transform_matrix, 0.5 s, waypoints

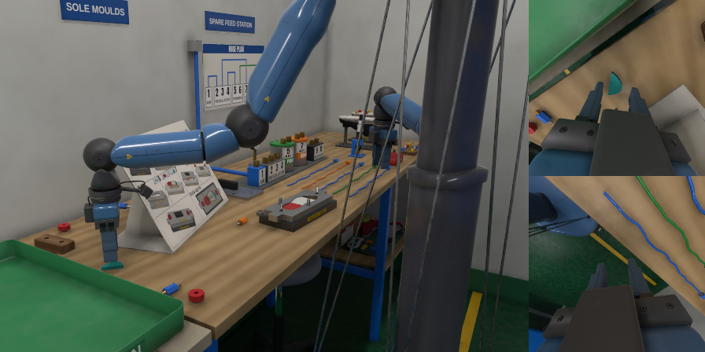R 334 -260 113, 1 -1 -100, 99 -17 1, 38. L 243 665 40, 0 0 -100, 97 -25 0, 46. Base. Camera -734 845 477, 83 -50 -27, -51 -86 1
right matrix: 0.169 0.986 0.010 0.334 0.986 -0.169 -0.009 -0.260 -0.007 0.011 -1.000 0.113; gripper: 0.038
left matrix: 0.246 0.969 0.000 0.243 0.969 -0.246 -0.001 0.665 -0.001 0.000 -1.000 0.040; gripper: 0.046
base: 0.000 0.000 0.000

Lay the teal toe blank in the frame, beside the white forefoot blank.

right matrix: 0.167 0.986 0.009 0.334 0.986 -0.167 -0.009 -0.260 -0.007 0.011 -1.000 0.113
left matrix: 0.238 0.971 0.000 0.242 0.971 -0.238 -0.001 0.665 -0.001 0.000 -1.000 0.017
